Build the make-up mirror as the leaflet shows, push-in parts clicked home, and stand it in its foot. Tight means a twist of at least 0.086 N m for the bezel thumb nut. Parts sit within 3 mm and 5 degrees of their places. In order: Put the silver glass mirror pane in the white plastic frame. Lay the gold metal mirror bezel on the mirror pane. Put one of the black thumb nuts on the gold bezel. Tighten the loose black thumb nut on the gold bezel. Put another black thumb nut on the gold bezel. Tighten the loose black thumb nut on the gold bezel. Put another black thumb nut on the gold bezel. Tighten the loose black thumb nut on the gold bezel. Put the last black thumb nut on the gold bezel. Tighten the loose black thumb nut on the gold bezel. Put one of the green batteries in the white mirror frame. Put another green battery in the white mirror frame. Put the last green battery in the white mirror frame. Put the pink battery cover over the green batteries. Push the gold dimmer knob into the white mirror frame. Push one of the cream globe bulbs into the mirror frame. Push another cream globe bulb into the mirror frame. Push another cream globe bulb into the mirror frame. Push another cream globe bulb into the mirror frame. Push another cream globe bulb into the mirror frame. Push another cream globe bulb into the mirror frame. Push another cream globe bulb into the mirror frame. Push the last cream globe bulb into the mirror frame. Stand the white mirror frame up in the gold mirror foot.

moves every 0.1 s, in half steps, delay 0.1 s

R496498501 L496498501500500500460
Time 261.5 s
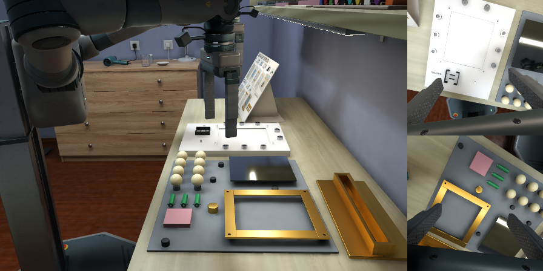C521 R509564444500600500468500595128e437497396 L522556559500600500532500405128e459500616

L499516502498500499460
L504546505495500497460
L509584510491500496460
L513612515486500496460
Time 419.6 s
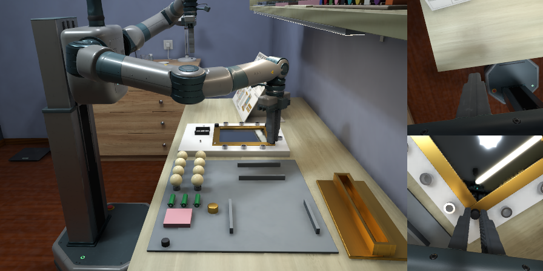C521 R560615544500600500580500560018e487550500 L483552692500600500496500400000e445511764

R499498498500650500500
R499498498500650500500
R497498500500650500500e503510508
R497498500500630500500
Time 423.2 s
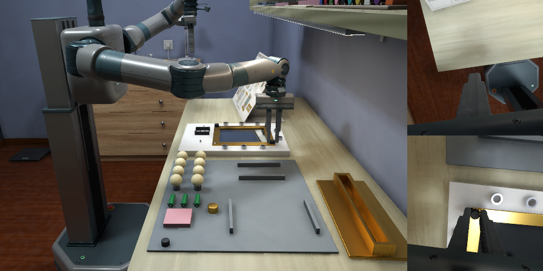C521 R560615544500600500401500516018e487546499 L483552692500600500496500400000e446511764

R497498500500636500500e501508504
R497498500500640500500
R497498500500642500500
R497498500500642500500e501506504
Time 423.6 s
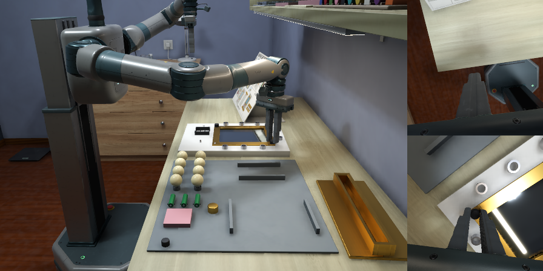C521 R560616544500600500439500579018e487547499 L483552692500600500496500400000e446511764

R497498500500642500500
R497498500500640500500
R497498500500640500500
R497498500500642500500e502508506
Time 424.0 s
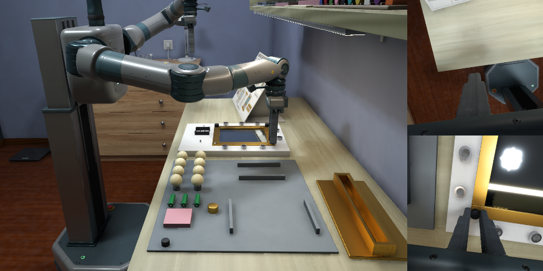C521 R560616544500600500514500599018e487549499 L483552692500600500496500400000e445511764

R497498500500638500500
R497498500500624500500
R497498500500602500500
R497498500500578500500e506502508
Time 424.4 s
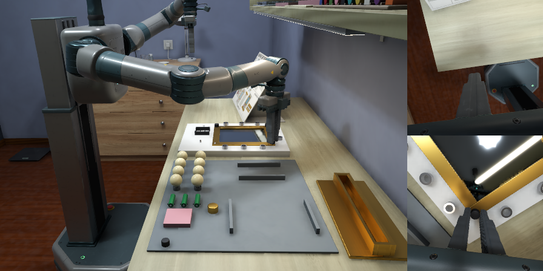C521 R560616544500600500578500562018e487550500 L483552692500600500496500400000e445511764

R497496500500560500500
R497496500500544500500
R497496500500532500500
R499496498500520500500
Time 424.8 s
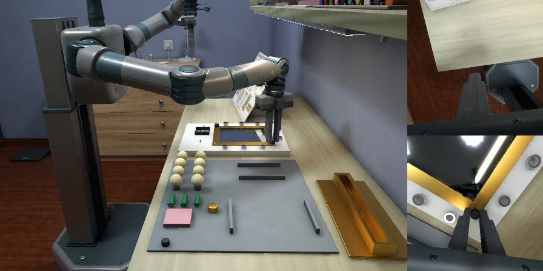C521 R560616544500600500594500533018e487550500 L483552692500600500496500400000e445511764

hold
hold
hold
hold
R499498498500494500511
